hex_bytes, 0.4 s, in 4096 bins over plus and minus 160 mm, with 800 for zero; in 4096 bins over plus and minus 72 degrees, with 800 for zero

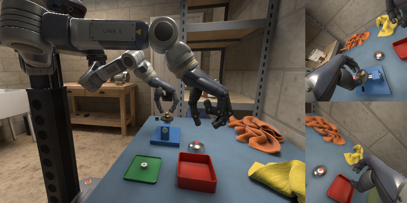R 139 131 356, 0 100 0, 98 0 -19, 27, tips 15 26 124, 24 68 126, 6 67 125, -10 40 66, -21 39 60. L 54 155 564, 6 100 1, -99 6 -13, 24, tips 15 -27 124, 23 -66 125, 6 -66 126, -10 -40 66, -22 -39 60. Base. Camera 279, 0 21 98, 100 1 0

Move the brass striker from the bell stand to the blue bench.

800800800800800800B698008008008008008008008008008008008008008008007FA808869808804800E4E80079F8008018657F88008667FE800800800800800800800800800
